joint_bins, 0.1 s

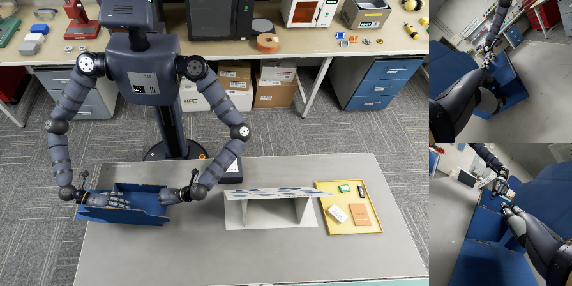R joints 42 37 -64 62 137 -56 -94, 531 -123 13, -2 52 -85, 21 83 51, 30, tips 55 104 74, 27 144 96, 4 153 102, -18 145 97, -40 123 85. L joints 47 41 -68 80 119 -53 -81, 505 102 55, 1 -34 -94, -1 94 -34, 1, tips 16 -36 122, 17 -59 125, 6 -45 63, -10 -43 56, -22 -42 51. Torso joints 749. Base. Camera 934 361 1186, -56 -4 -83, -7 100 0

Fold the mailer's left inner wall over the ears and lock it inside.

127 127 128 127 128 128 127 81 125 129 128 128 128 128 128 128 128 128 128 128 128 128 128 126 128 132 126 133 126 123 0 128 128 128 128 128 128 128 128 128 128 128 128 128 128 128 128 128 128 128
